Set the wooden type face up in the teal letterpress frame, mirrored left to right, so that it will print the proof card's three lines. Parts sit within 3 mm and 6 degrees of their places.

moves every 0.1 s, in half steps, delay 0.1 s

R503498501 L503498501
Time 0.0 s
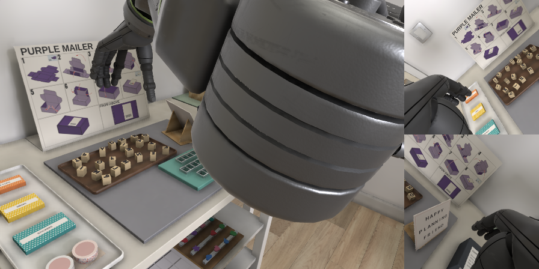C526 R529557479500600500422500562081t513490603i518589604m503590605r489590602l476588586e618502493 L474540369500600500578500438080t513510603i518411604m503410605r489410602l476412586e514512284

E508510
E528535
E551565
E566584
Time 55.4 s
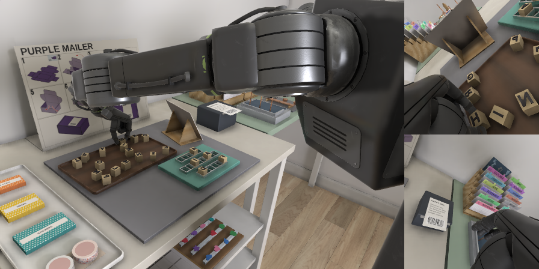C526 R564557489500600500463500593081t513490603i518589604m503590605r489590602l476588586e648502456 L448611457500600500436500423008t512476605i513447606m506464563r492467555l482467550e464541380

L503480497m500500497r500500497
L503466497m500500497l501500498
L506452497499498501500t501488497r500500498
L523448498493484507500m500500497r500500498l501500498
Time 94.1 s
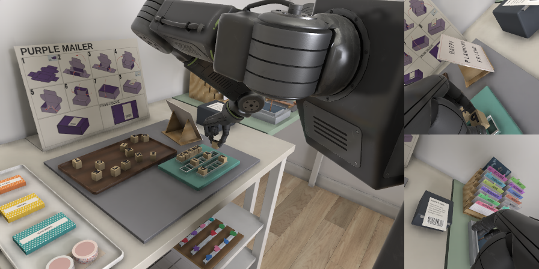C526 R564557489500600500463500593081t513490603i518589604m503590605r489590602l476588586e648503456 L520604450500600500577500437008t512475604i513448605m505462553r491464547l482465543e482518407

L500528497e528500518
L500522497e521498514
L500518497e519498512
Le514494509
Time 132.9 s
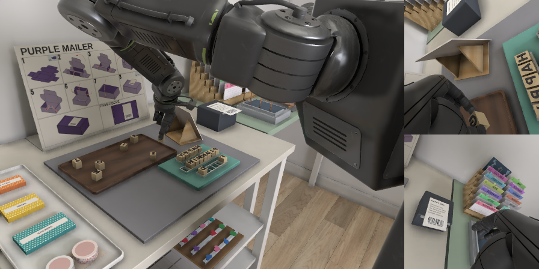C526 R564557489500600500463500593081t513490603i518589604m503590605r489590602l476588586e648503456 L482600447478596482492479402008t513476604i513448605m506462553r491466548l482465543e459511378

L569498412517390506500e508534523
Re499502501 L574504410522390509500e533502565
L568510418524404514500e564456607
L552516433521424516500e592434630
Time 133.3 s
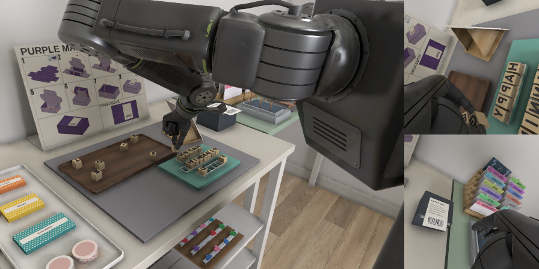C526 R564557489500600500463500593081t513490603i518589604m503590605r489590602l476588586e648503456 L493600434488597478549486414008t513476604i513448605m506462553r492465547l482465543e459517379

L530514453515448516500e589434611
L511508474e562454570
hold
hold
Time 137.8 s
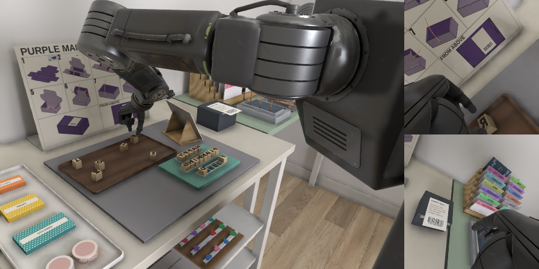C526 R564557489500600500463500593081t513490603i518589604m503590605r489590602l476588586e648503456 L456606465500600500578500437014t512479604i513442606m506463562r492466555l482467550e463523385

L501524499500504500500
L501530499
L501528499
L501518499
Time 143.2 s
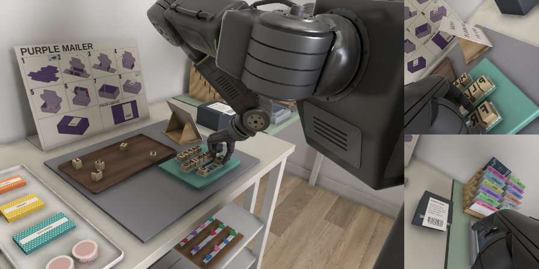C526 R564557489500600500463500593081t513490603i518589604m503590605r489590602l476588586e648501456 L523610436498600499578501438010t512477604i513446605m506462553r491464547l482465543e489514411

L500480497t500502500
L497466500500502500500i500498500m500501502r500500501l500500501
L479462503494510497500m500501506r500501505l501502502
L453466508490520495500m500502506r500501504l500502504
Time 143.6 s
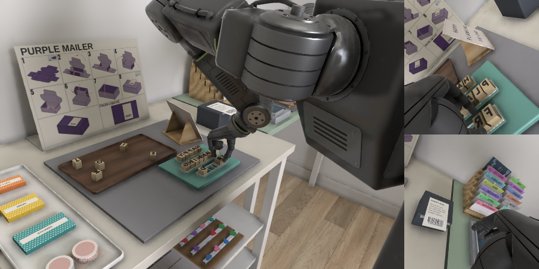C526 R564557489500600500463500593081t513490603i518589604m503590605r489590602l476588586e648501456 L523607436498600499578501437013t512479604i513444605m506462553r491464547l482465543e489512411

L416474515485536492500i500499500m499501506l500501503
L384482522480550494500m499500502r500502503l500500502e392472401
L362488527480560496500m500500502e379496378
Re499508501 L352492528483564502500m500500502r500501503l500500501e386518371
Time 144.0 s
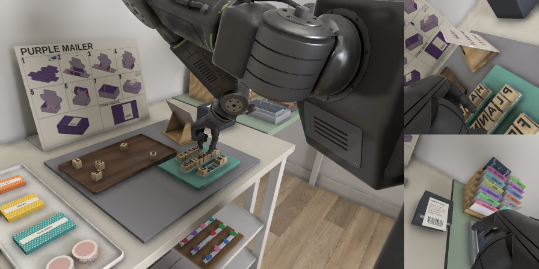C526 R565557489500600500463500593081t513490603i518589604m503590605r489590602l476588586e648501456 L510602438501599490564492423013t512479604i513442605m505464560r491467552l482467547e478505402

L349496528488568505500l500500501e406528374
L350498527493568510500m500499501l500500501e425534384
L350498526500568511500m500499501r500499501l501500501e441542394
L350500524505568514500l501500501e454540406
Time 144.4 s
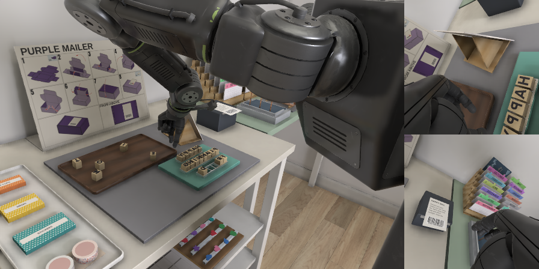C526 R564557489500600500463500593081t513490603i518589604m503590605r489590602l476588586e648502456 L489602443495599483537486408013t512479604i513442605m505464562r491467554l481467548e461508382

L349504522512570516500l501500501e465540418
L353510521516568515500l500500501e476542435
L378516518519558512500l500500501e485538457
L406520513521544508500e492532477
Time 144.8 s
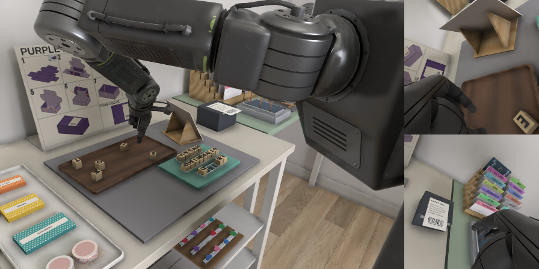C526 R564557489500600500463500593081t513490603i518589604m503590605r489590602l476588586e648502456 L462603447483598493496492400013t512479604i513442605m505463562r491466555l482467549e455514368

L443516509
L472510505510512505500
hold
hold
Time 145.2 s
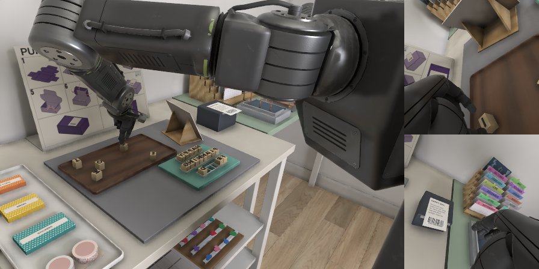C526 R564557489500600500463500593081t513490603i518589604m503590605r489590602l476588586e648502456 L452606449480598503482500402013t512479604i513442605m505463562r491466555l482467550e454518365

hold
hold
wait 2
L506498497
hold
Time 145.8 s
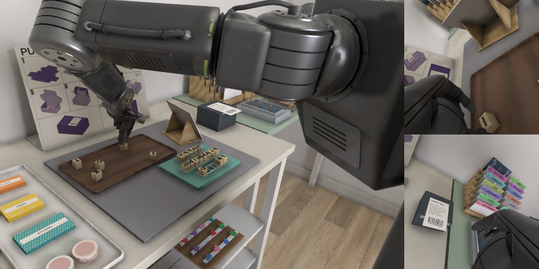C526 R564557489500600500463500593081t513490603i518589604m503590605r489590602l476588586e648502456 L452606449479598504482500402013t512479604i513442605m505463562r491466555l482467550e454519365

hold
hold
hold
L500510500500502500500e502512509
L499522501e504520510
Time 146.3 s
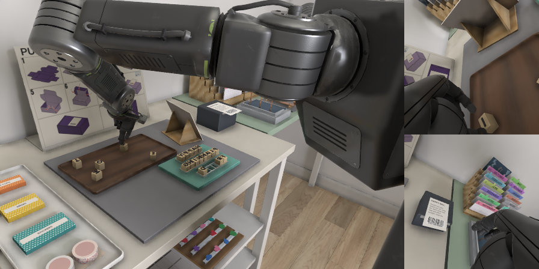C526 R564557489500600500463500593081t513490603i518589604m503590605r489590602l476588586e648502456 L452606449479598504482500402013t512479604i513442605m505463562r491466555l482467550e454519364

L500528500e503532506
L501528499
L501518499501500499500
L501508499
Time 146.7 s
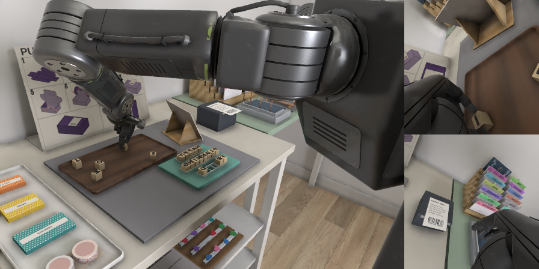C526 R564558489500600500463500593081t513490603i518589604m503590605r489590602l476588586e648502456 L452610449480598504481500402013t512479604i513442605m505463562r491466555l482467550e454523365

hold
L503500497
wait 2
Lt500498500i500502500
Lt500496500i500504500e501504501
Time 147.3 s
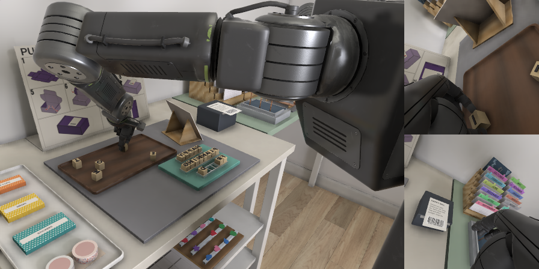C526 R564557489500600500463500593081t513490603i518589604m503590605r489590602l476588586e648502456 L452611449480598504481500402013t512479604i513442605m505463562r491466555l482467550e454524365

Lt500496500i500504500e500512497
L501496499t500496500i500505500
Lt500496500i500505500
Lt500497499i500504499
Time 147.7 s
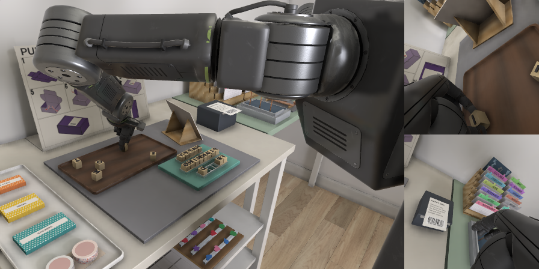C526 R564557489500600500463500593081t513490603i518589604m503590605r489590602l476588586e648502456 L452611449480598504481500402009t512476604i513445606m505463562r491466555l482467550e454525364

L503490497t501493498i501508498m500500498r500500498l500500499
L503482497t501489496i502511496m500500497l501500498
L501466499r500500497
L507454499499498501500t501488497i502512496m500500497l501500498
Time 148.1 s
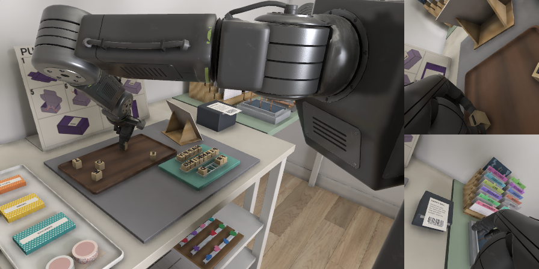C526 R564557489500600500463500593081t513490603i518589604m503590605r489590602l476588586e648502456 L451610449480598504481500402007t513475604i513447605m505463560r491466554l482467548e454524364

L529450493493490501500r500500498l500500498
L559454487487476501500m500500497r500500498
L600464476482456501500r500500498l500500498
L636472470480436502500
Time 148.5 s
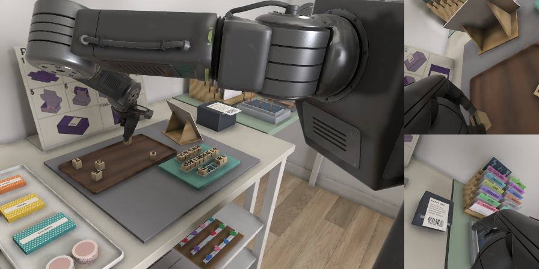C526 R564557489500600500463500593081t513490603i518589604m503590605r489590602l476588586e648502456 L455603448480598500485497401007t513475604i513447605m505463558r492466551l482467546e453522361

L660482464484424501500m500500498r500500498l500499498
L670488460490420501500e528514586
L674492459499418501500e540510608
L679496455501420501500m500500498r500499499l500499499e566484646
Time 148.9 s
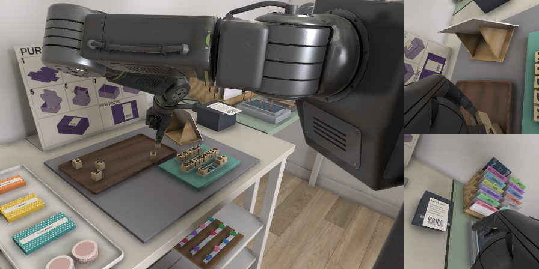C526 R564557489500600500463500593081t513490603i518589604m503590605r489590602l476588586e648502456 L481600442484597482527487405007t513475604i513447605m506463555r492467549l482466544e455523368

Re500500500 L683504454507420505500e614426694
L676508452511424509500e671386718
L638512457512436516500e695388693
L596514466512450519500m500499499r500499499l500500499e681422640
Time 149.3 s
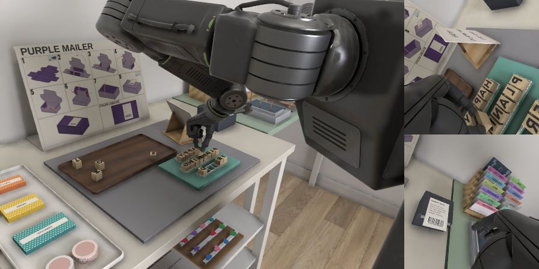C526 R564557489500600500463500593081t513490603i518589604m503590605r489590602l476588586e648502456 L508601436491598481561490421007t513475604i513447605m506463553r492466548l482465543e469516394

L555512477509468516500e624460581
Le571482541
hold
L499500496500498500500
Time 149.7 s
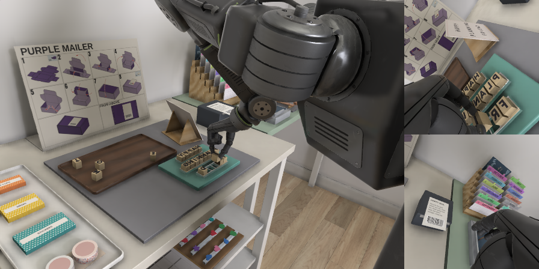C526 R565557489500600500463500593081t513490603i518589604m503590605r489590602l476588586e648502456 L520603432487598484577500436007t513475604i513447605m506462553r492465547l481465543e492506412

hold
hold
hold
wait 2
L497500497
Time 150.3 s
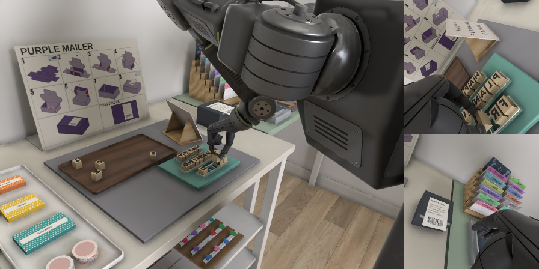C526 R565557489500600500463500593081t513490603i518589604m503590605r489590602l476588586e648502456 L520603432487598484577500437007t513475604i513447605m506462552r492465547l481465542e493506413

hold
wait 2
L500510497503500503500e515506508
L503520497504500507500e528512515
L503524497504500507500e529516517
